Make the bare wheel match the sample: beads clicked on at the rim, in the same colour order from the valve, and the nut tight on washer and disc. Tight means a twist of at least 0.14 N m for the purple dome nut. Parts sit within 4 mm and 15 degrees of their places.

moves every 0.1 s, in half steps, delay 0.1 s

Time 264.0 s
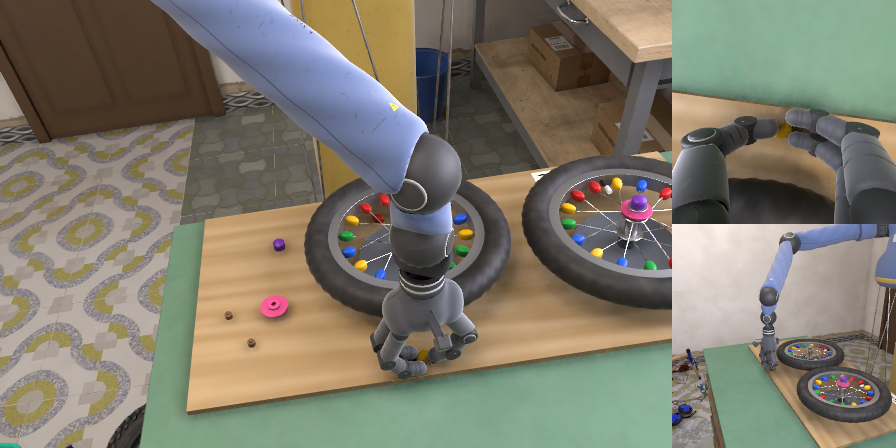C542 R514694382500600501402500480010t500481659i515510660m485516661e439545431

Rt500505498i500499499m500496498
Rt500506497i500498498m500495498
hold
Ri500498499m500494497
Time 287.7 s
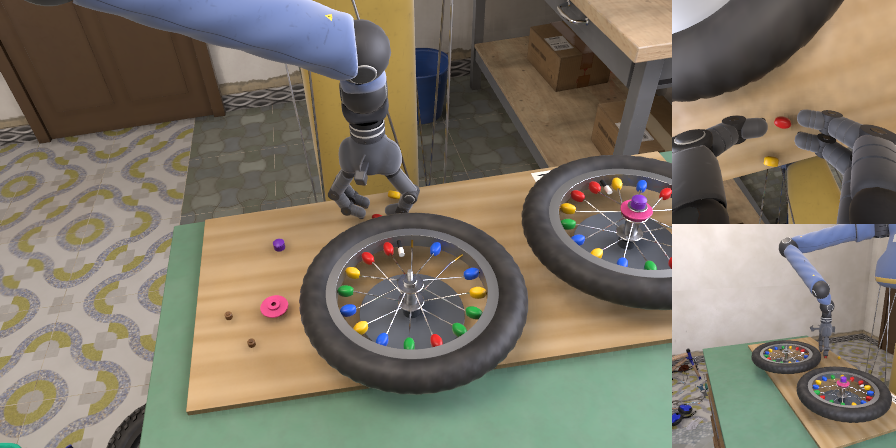C542 R499689464500600500404500528032t500469659i515524660m485524660e407550438

R501500501t500505499i500498499m500498499
R503506503t500502500i500501500m500501500
R506512503t500501501
R506514503
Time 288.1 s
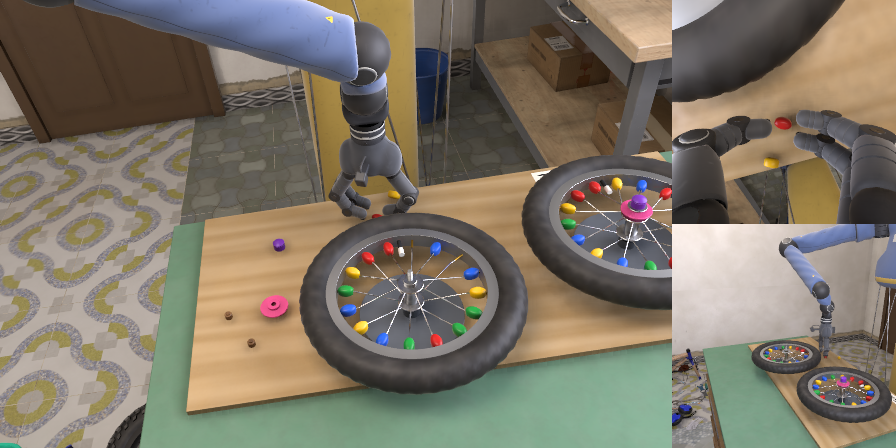C542 R499690464500600500404500528027t500474658i515524659m485524659e407550438

R503516503
R501514501
R501512501
R501510501
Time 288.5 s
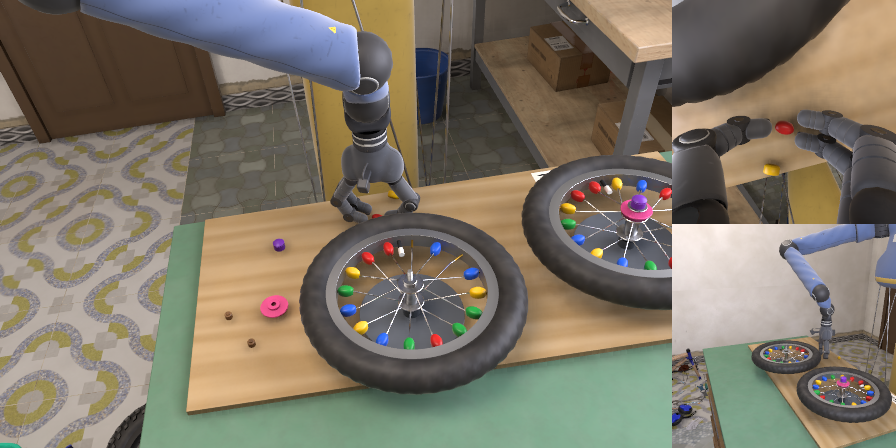C542 R500693464500600500404500528028t500474659i515525660m485525660e408553439

R501510504
hold
hold
Rt500504500i500496500m500496500
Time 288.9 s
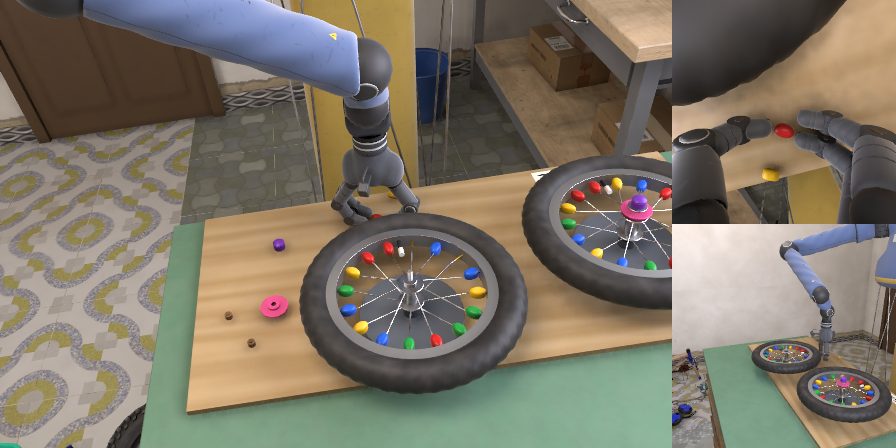C542 R500695464500600500404500528028t500474659i515525660m485525660e409554439

Rt500505500m500495500
Ri500495500
Rt500503500i500495500m500495500
Rt500498500i500495500m500500501
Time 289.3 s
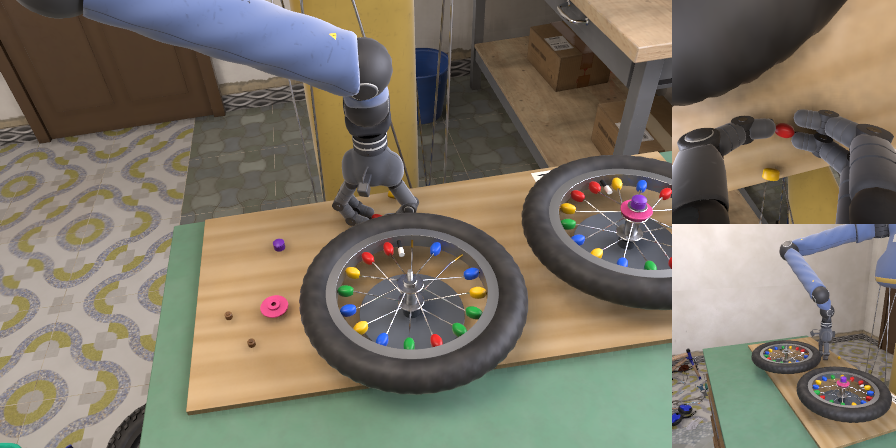C542 R500695464500600500404500528019t500478659i515520660m485521660e409554439

Ri500495500m500501500
Ri500495501
R501498501i500495501
Ri500495500
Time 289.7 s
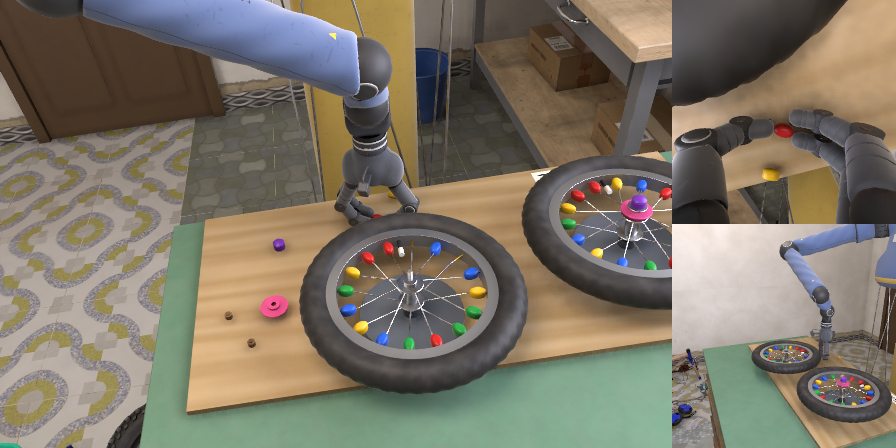C542 R500695464500600500404500528018t500477659i515514660m485521660e409554439

Ri500494500
Rt500502500i500499500
Rt500504499i500499499m500498499
Rt500505500i500497500m500497500
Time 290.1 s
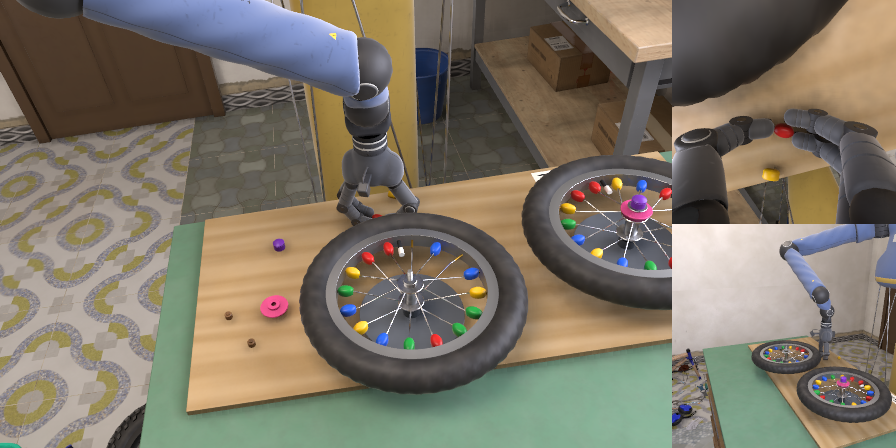C542 R500695464500600500404500528015t500477659i515510661m485521660e409554439

Rt500506500i500497500m500495500
Rt500501500i500499500m500499500
Rt500502498i500499498m500498498
R500498503500498500500
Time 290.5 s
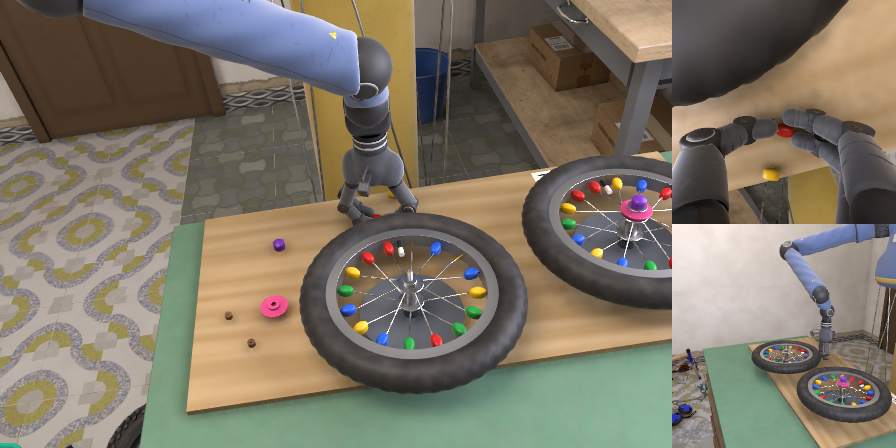C542 R500695464500600500404500528011t500480659i515507660m485520661e409554439

R501498510500492500500t500504498i500498499m500496498
R499496517500486500500m500496499
R500496524499482501500
R500496527499478501500
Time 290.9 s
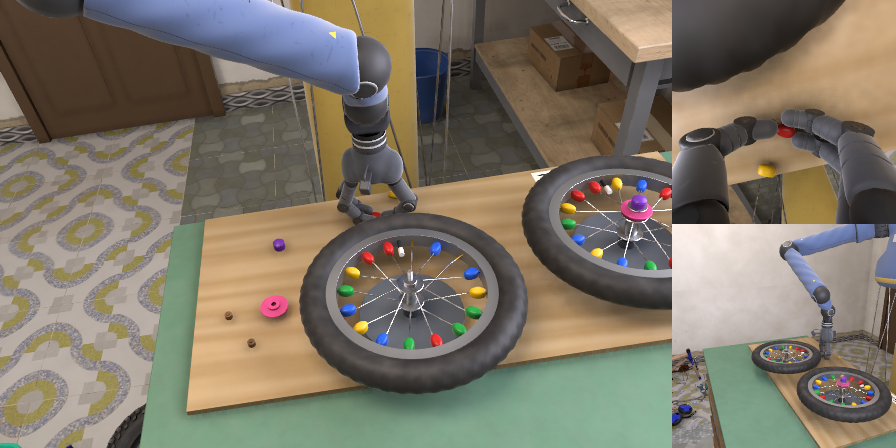C542 R499695466500600501402500522009t500481658i515506659m485521660e409554439

R502496531500476500500m500495498
R500498530500476500500
R500500527500478500500
R501500521500482500500
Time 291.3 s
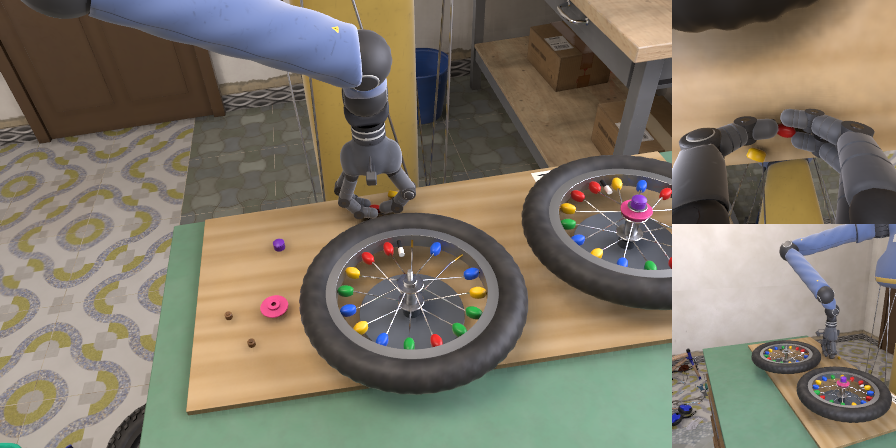C542 R499695472500600500400500505009t500481658i515505659m485520660e410554439

R498500513500490500500
R500498506t500502499m500496499
Rt500501500m500499500
Rt500499500i500501500m500501500
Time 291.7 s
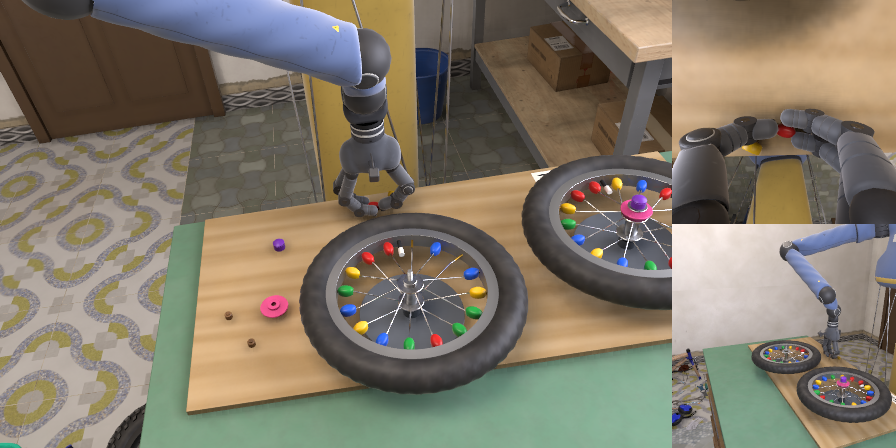C542 R499695473500600500400500498009t500481658i515505659m485520660e411555439

Rt500498500i500503500m500502500
Rt500496500i500504500m500503500
Rt500495500i500505500m500504500
Rt500494500i500516501m500507500
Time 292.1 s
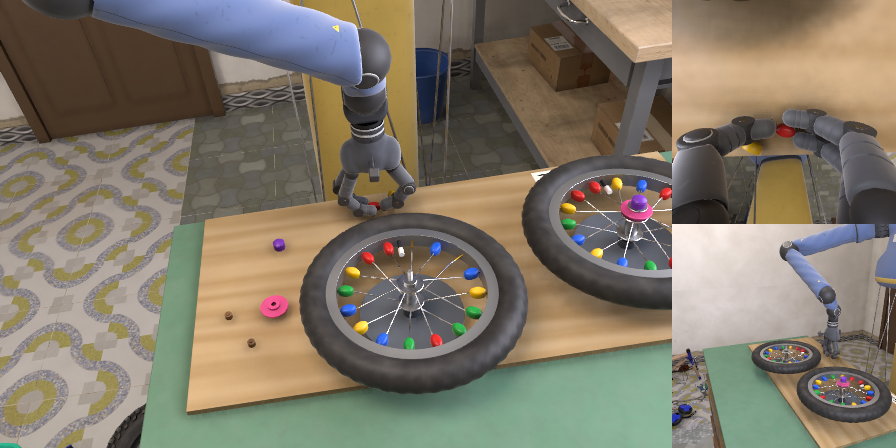C542 R499695473500600500400500498015t500478659i515508659m485523660e411555439

Rt500497500m500503500
Rm500499500
Ri500505501
hold
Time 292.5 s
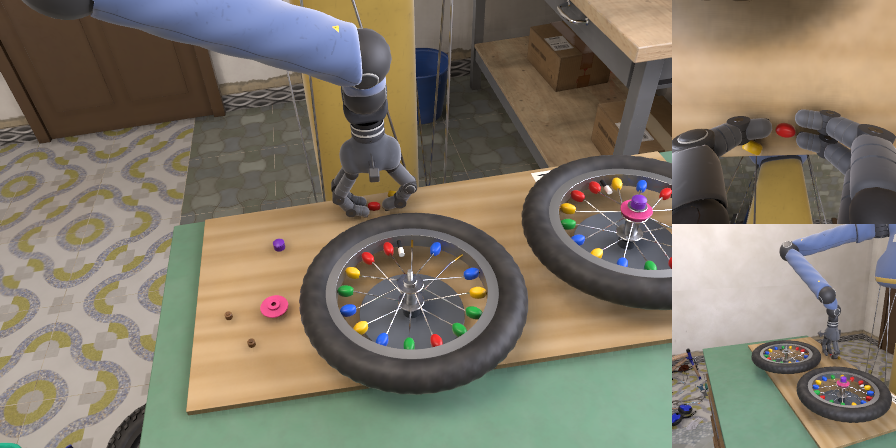C542 R499695473500600500400500498028t500474659i515523660m485526660e411555439

hold
hold
R500484503500508500500e496488498
R500470503500518500500t500503500i500497500m500497500
R500470503500530500500t500502499i500498499m500498499
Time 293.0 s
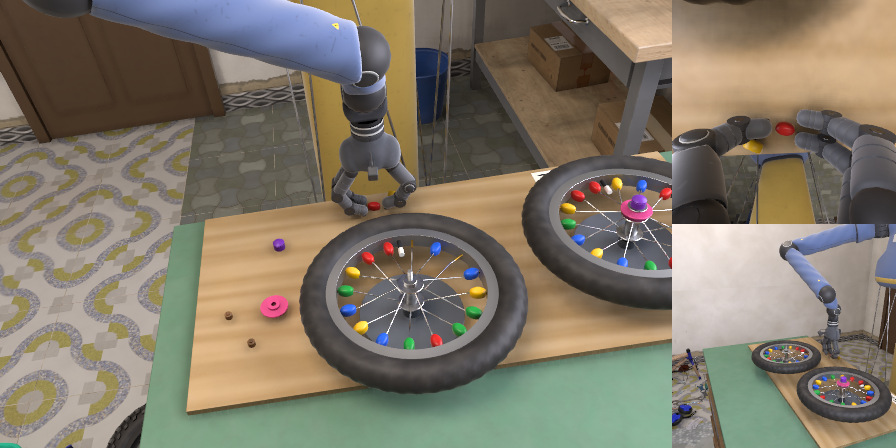C542 R499693473500600500400500502028t500474659i515524660m485525660e411554438

R500480506500542500500t500502500i500498500m500497500
R500488506500550500500t500501499i500499499m500499499
R500492506500556500500t500501500i500499500m500499500
R498494504501560501500i500499500m500499500
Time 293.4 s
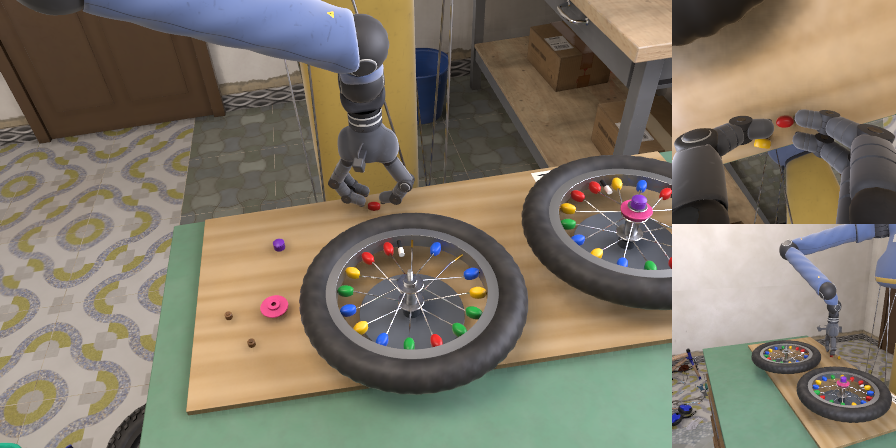C542 R498690474501600500406501533023t500477658i515522660m485522660e408553439

R498494504501560501500t500499500i500501500m500501500e487508507
R498494504500560500500t500500501i500500501m500500501
R500496506500560500500
R498496507500560500500t500501500m500499500
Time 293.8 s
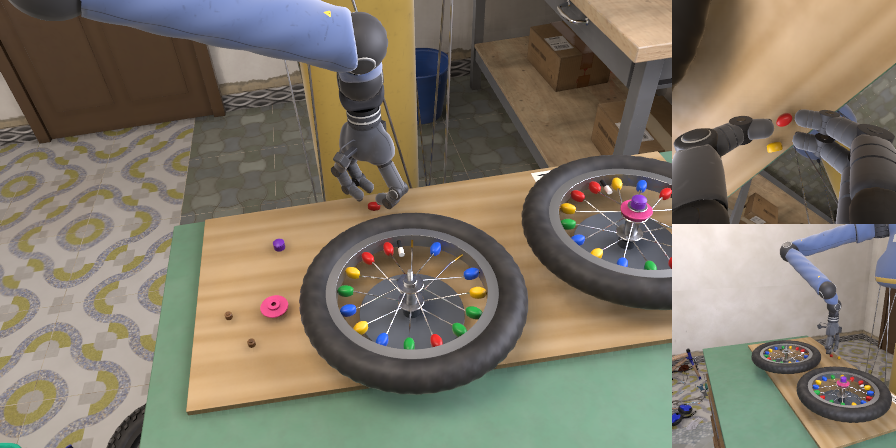C542 R498689474501600500429500571023t500477659i515522660m485522660e406555440

R498496504499558501500e488508505
R498496504499552501500
R500496503500544500500
R500496503500534500500
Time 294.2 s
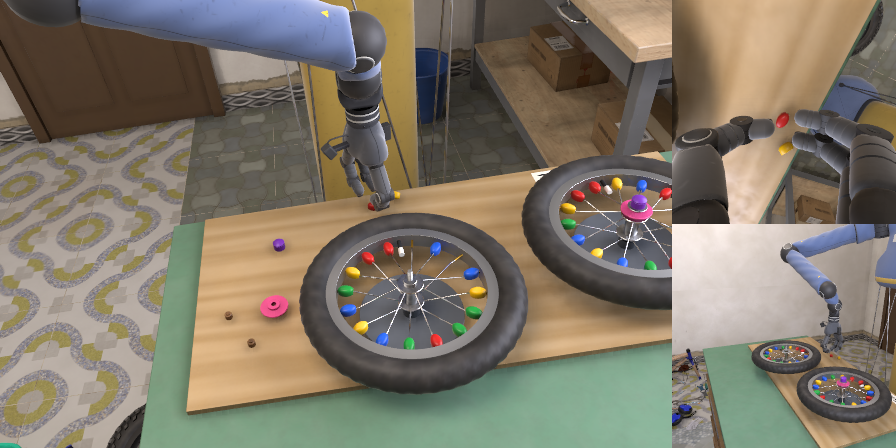C542 R497688475500600500462500593022t500477658i515522661m485521660e404558442

R500498503500524500500
R500498503500514500500
hold
hold
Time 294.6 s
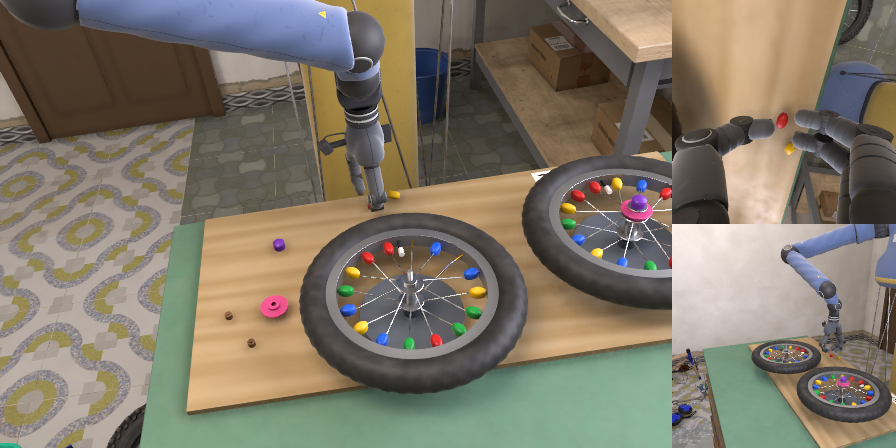C542 R497688475501600500477500597022t500477658i515522661m485521660e403559443

hold
R501506499
R501512499
R500516500
R500514500
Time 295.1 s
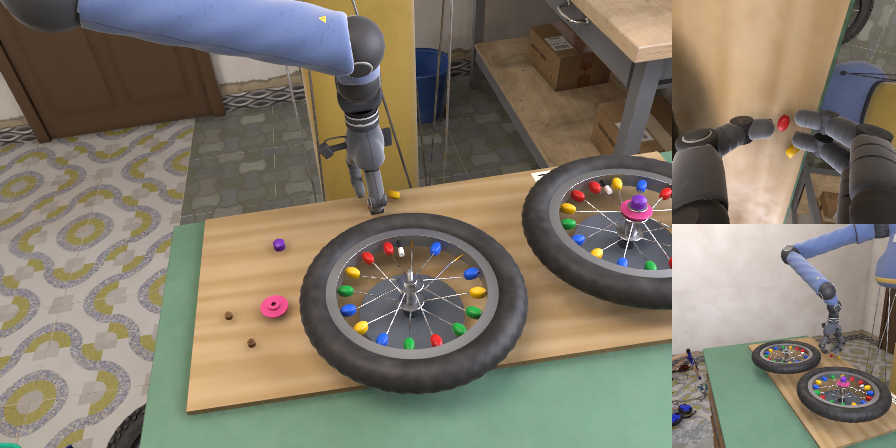C542 R497690475500600500477500597022t500477658i515522661m485521660e403560443

R500514500
R501512501
R501510501
R501508501
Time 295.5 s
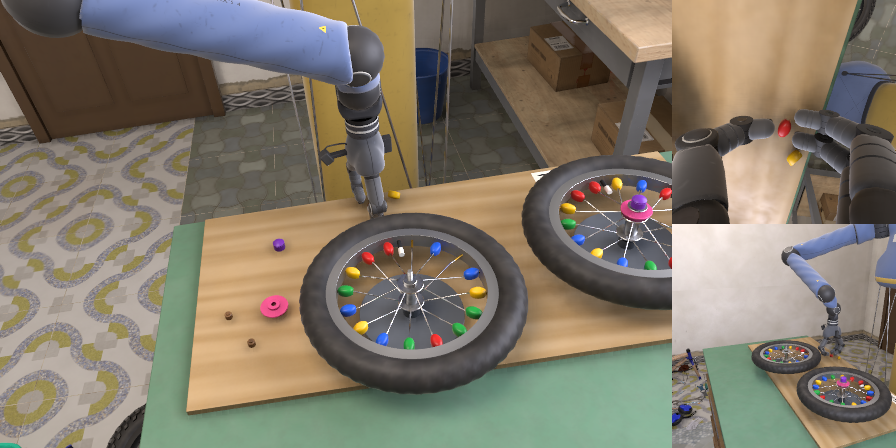C542 R497694474500600500477500597022t500477658i515522661m485521660e402562444

hold
hold
Rt500504500i500495499m500496500
Ri500494499m500495500
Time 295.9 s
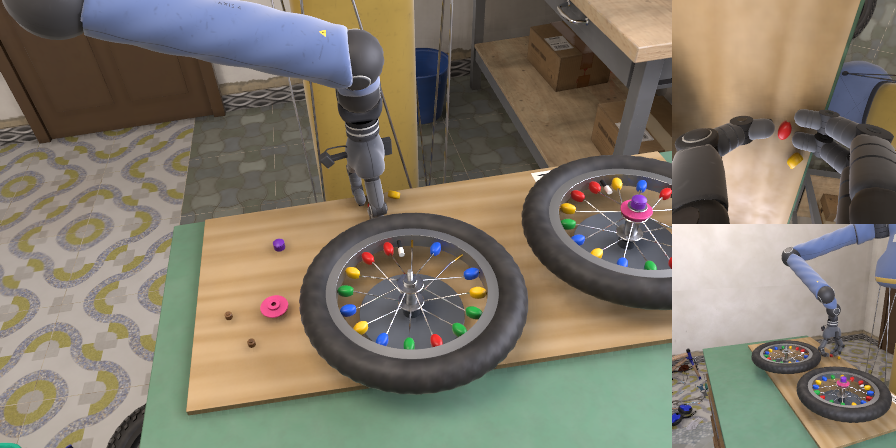C542 R497695474501600500477500597021t500477658i515521661m485521660e402563444

Rt500504500m500495500
Rt500503500i500495500m500495500
Rt500503500i500496500m500495500
Rt500503500i500495500m500495500
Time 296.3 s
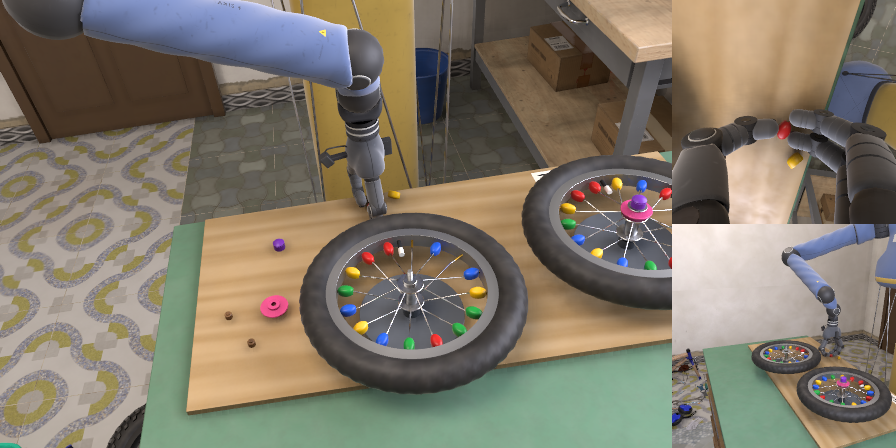C542 R497695474501600500477500597010t500482659i515515660m485515660e402563444

Rt500501500i500495500m500498500
Rt500499499i500495500m500500499
Rt500499499i500495500m500500499
Rt500502499i500500499m500497499
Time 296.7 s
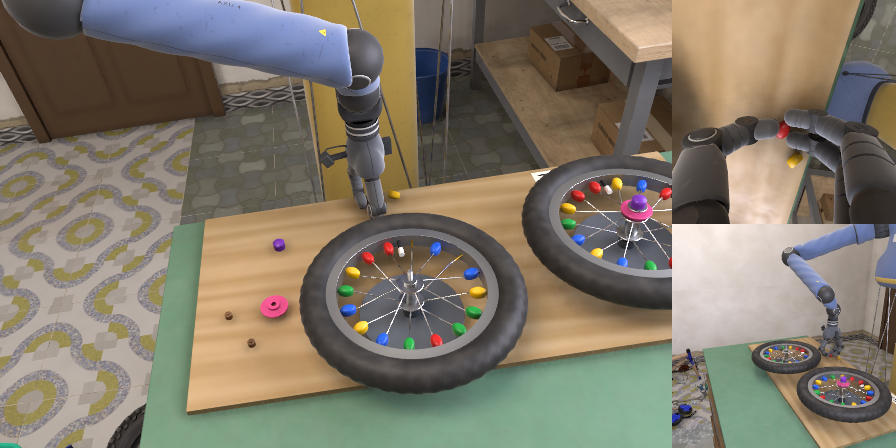C542 R497695474501600500477500597006t500483659i515510660m485514661e402563444

Rt500505499i500500499m500496499
Rt500506498i500499499m500495498
Ri500499499
Rt500506497i500498499m500493497
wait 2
R503488500499498501500
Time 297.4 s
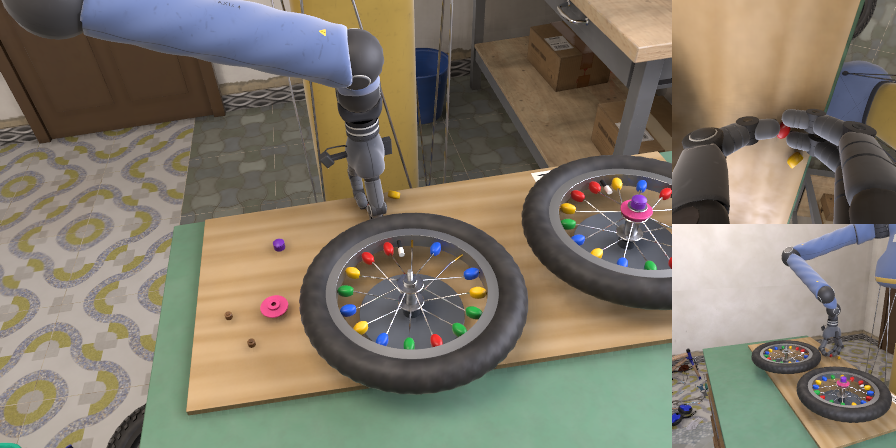C542 R497694474501600500477500597004t500484659i515507658m485514661e402563444

R506474497499496501500e502478490
R513458488500494500500
R518446478501490501500
R526434463501482501500
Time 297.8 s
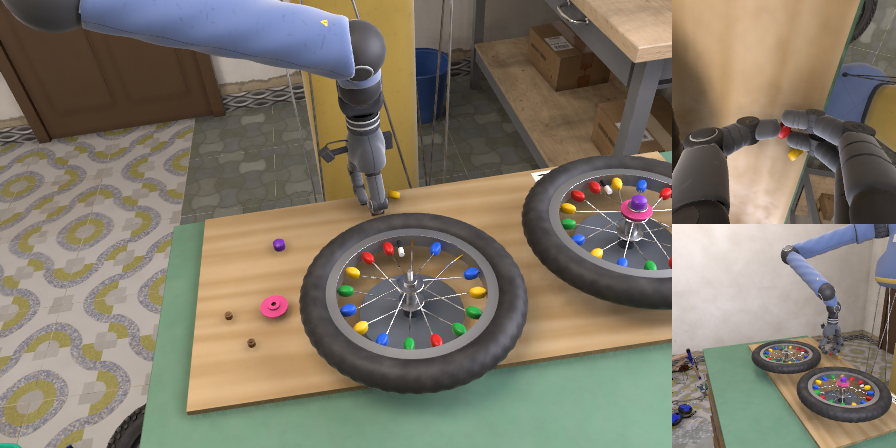C542 R497691474500600500475500597004t500484659i515506658m485515661e403559442

R533428453500478503500
R543432441499472501500
R549440433499468501500e538446476
R551452423500466503500e543450476
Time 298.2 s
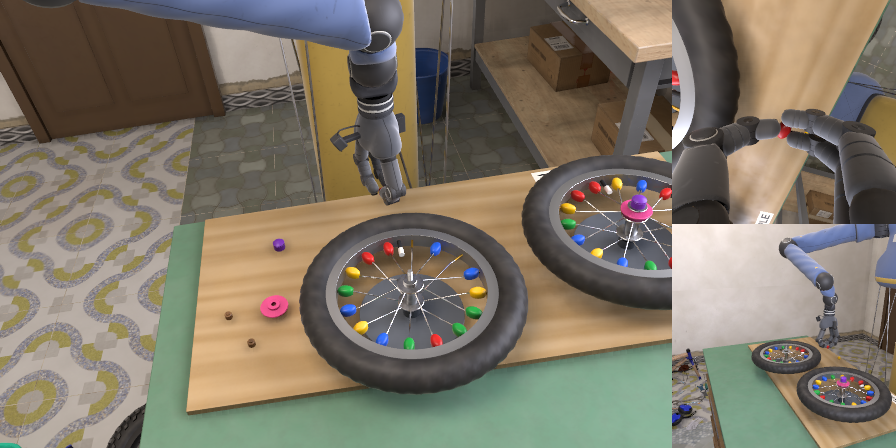C542 R504676463500600500460500592004t500484659i515506658m485515662e408549438

R554462420500464503500e546460479
R556476416500462503500e549472482
R557484415499462501500e553476484
R557498417499462501500e554482485
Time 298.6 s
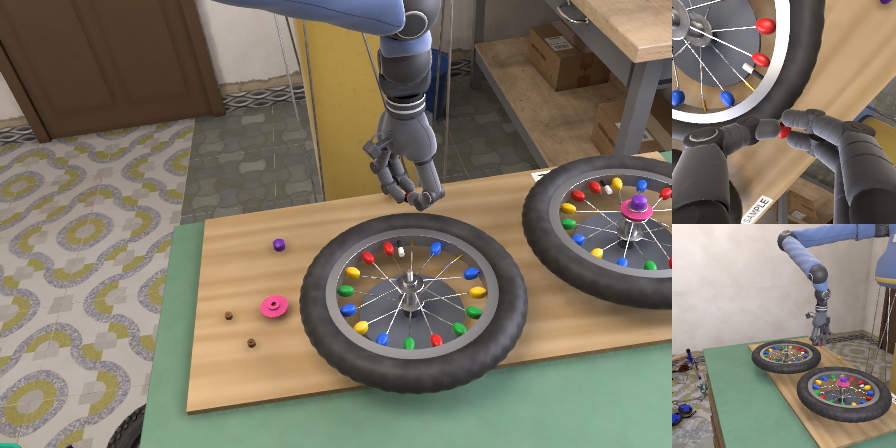C542 R516669446498600500437499578004t500484659i515506658m485515662e419540433

R556506419499464501500
R550510427497466500500
R544510438497472500500
R532506455497478500500
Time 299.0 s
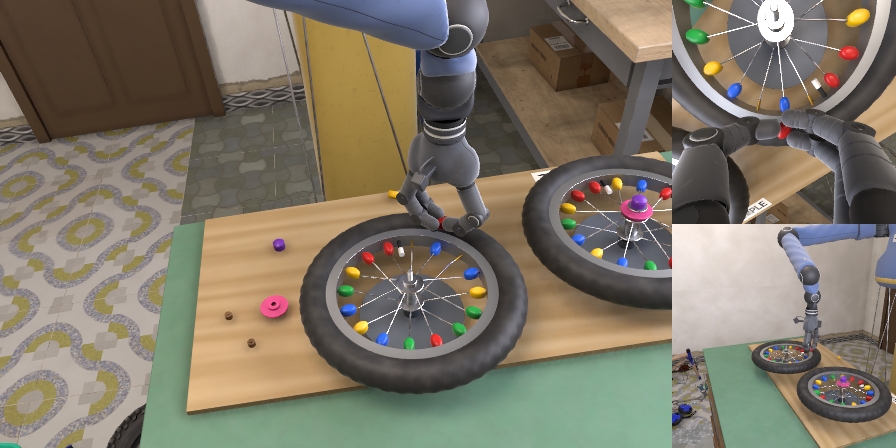C542 R527670429498600500419498559004t500484659i515506658m485515662e432537431

R524504467497484500500
R512500484
Rt500504498m500492495
hold
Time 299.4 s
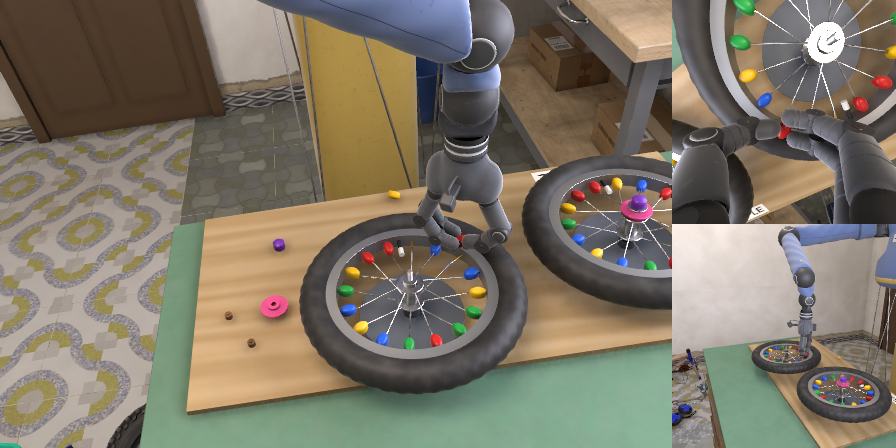C542 R532672421498600499413498549004t500484659i515506658m485515662e438537430

hold
R496502498500494497500
R492508494500490494500
R489512494500490494500
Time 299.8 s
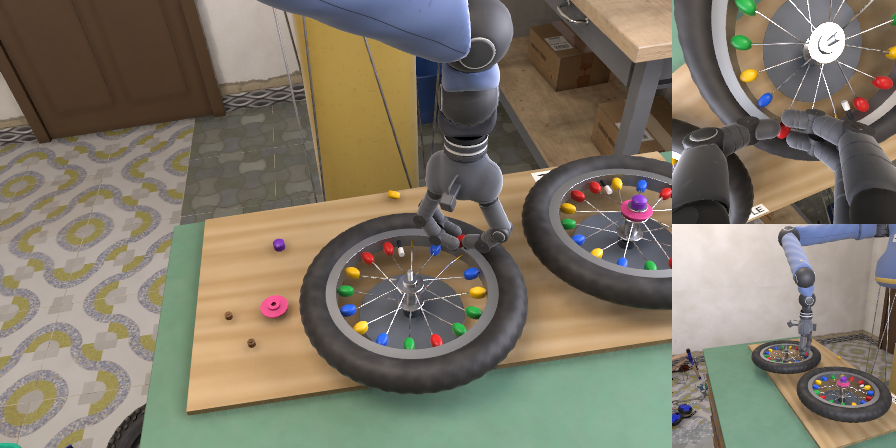C542 R532672421498600498412499547004t500484659i515506658m485514661e437537430

R494516497499494496500
R497518500
R501518501500498497500
R501516501
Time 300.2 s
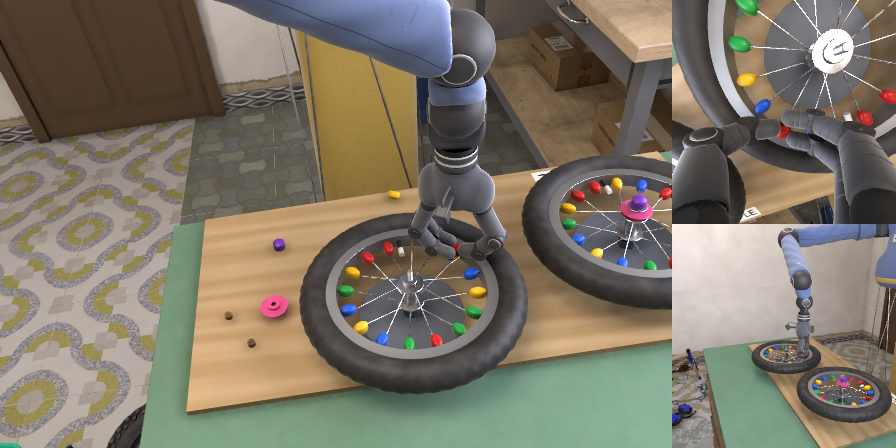C542 R530675420501600498410502543004t500484659i515506658m485514661e433539431

R501514501500500500500
hold
R503500503
hold
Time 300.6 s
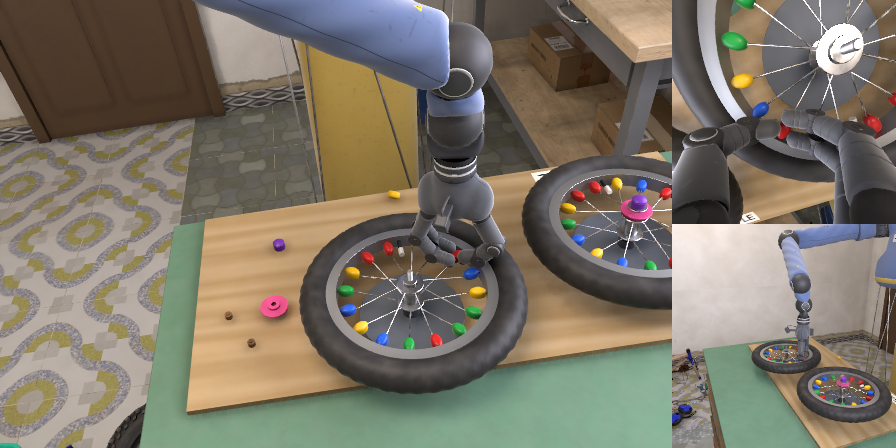C542 R530678419502600499410502542004t500484659i515506658m485515661e433541431

hold
Rt500503499m500494497
Rt500501500m500498499
Rt500499500i500501500m500501500
Rt500498500i500502500m500502500
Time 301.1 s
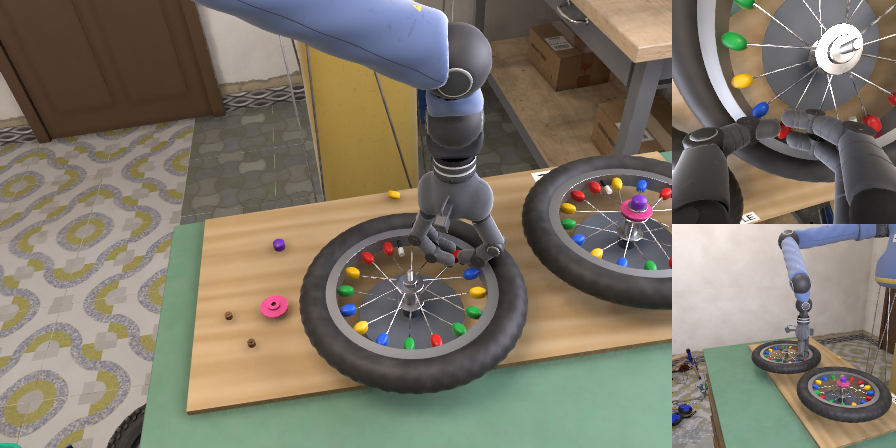C542 R530679419502600499410503543004t500484659i515506658m485515661e433541431

Rt500496500i500504500m500504500
Rt500494500i500505500m500505500
Ri500509501m500503499
Rt500495501m500500499
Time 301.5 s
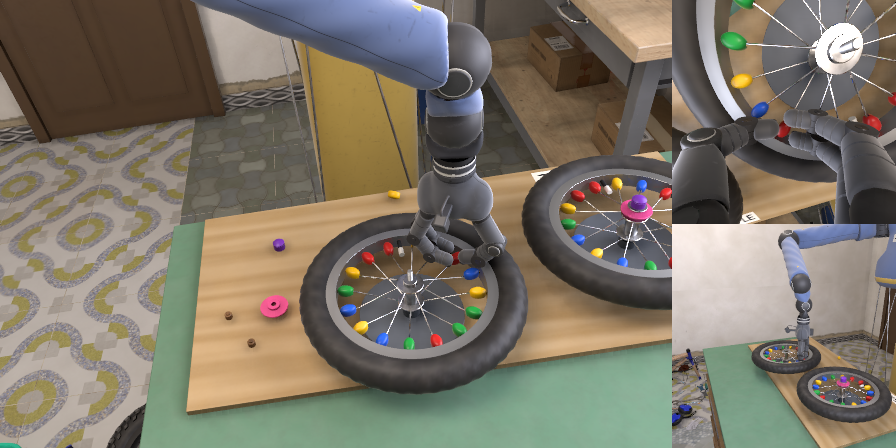C542 R530679420502600499410503543009t500482658i515510658m485518661e433541431

Ri500506501
Ri500503501
R501498501499502501500t500497502
R501492501498510504500
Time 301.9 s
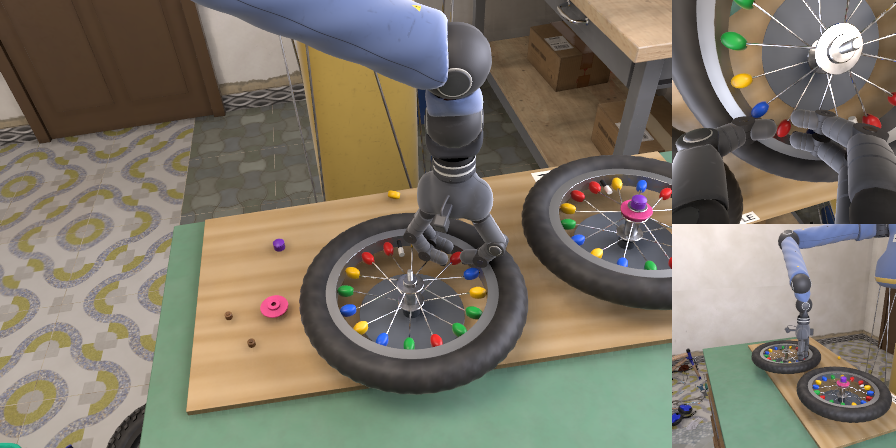C542 R530679420502600499410503543016t500480657i515517659m485519660e433541431

R499488501498520507500t500497502
R497488500497526508500t500500501
R496492501497526508500t500503500
R497496503498516507500t500503499
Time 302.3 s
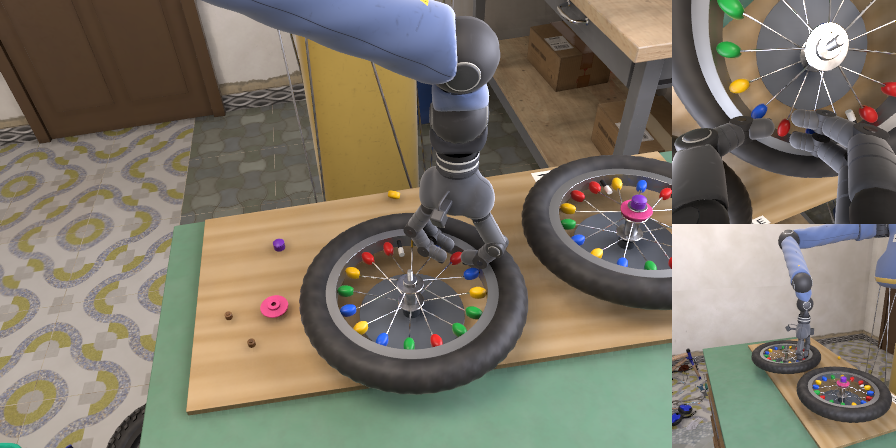C542 R530677419499600497415500553019t500477659i515518660m485518660e435541431

hold
R501498501
Rt500504500i500496501m500495500
Rt500505500
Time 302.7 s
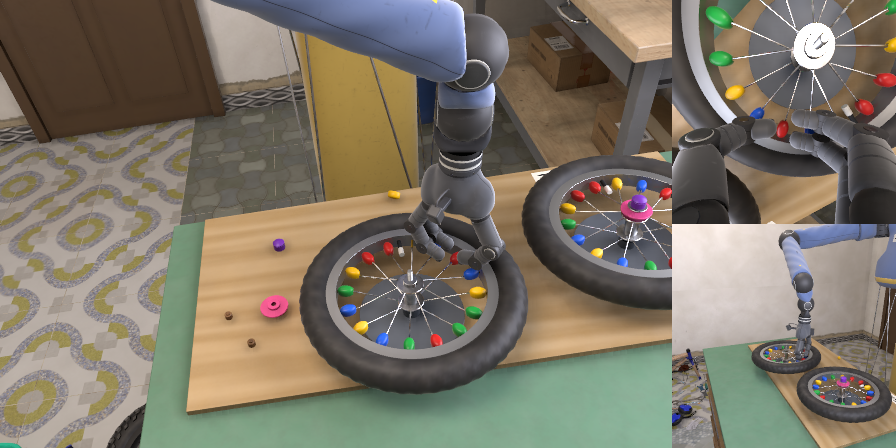C542 R529677419495600497419498559016t500480659i515518660m485518660e437541431

Ri500495500m500495500
Rt500504500i500494500m500495500
Rt500504500i500495500m500495500
Rt500504500i500495500m500495500
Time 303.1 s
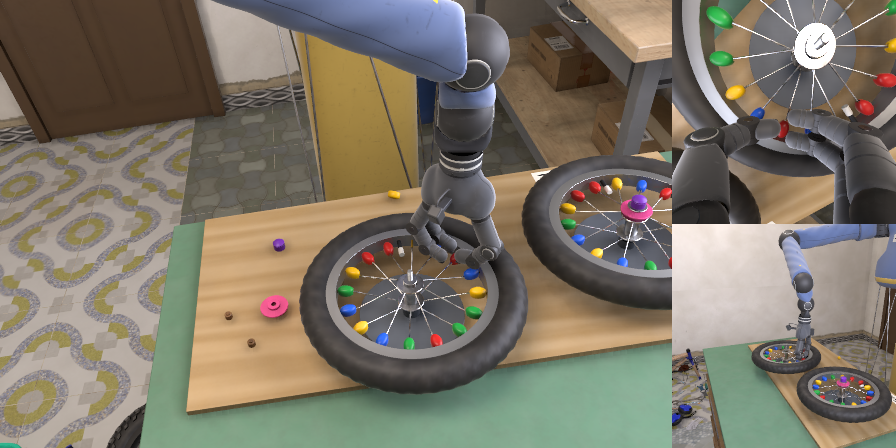C542 R529677419495600497419498559005t500485659i515513660m485513660e437541431

Rt500504500i500496500m500496500
R501506501t500504500
R501514501t500501499i500499499m500498499e501506501
R500518503t500502498i500497498m500497498
